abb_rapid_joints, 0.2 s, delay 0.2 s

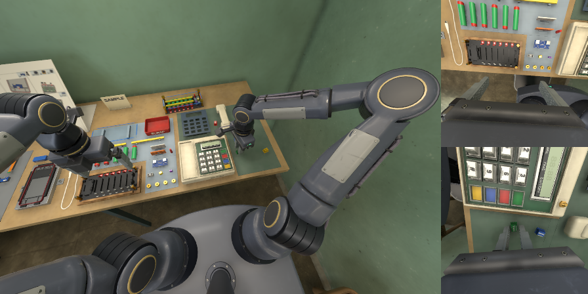R joints 33 33 57 118 -52 64 -48, 380 -163 32, 0 0 -100, 98 22 0, 20. L joints -28 -11 -19 115 -24 79 15, 301 265 178, 0 0 -100, 0 -100 0, 110. Torso joints 409. Base. Head -12 57. Camera 40 -14 607, 53 -11 -84, -20 -98 0
T_ROB_R: MoveAbsJ [32.6,32.9,56.6,117.9,-52.3,64.3,-48.4], vmax, fine, tool0;
T_ROB_R: g_MoveTo 20.4;
T_ROB_L: MoveAbsJ [-27.6,-10.9,-18.5,115.4,-23.7,79.4,14.8], vmax, fine, tool0;
T_ROB_L: g_MoveTo 110.0;
Set_torso [408.6];
Set_base [0.0,0.0,0.0];
Set_head [-11.6,57.2];

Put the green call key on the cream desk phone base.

T_ROB_R: MoveAbsJ [32.1,33.9,55.4,118.9,-54.3,62.8,-47.5], vmax, fine, tool0;
T_ROB_R: g_MoveTo 10.4;
T_ROB_L: MoveAbsJ [-27.6,-10.9,-18.5,115.4,-23.7,79.5,14.8], vmax, fine, tool0;
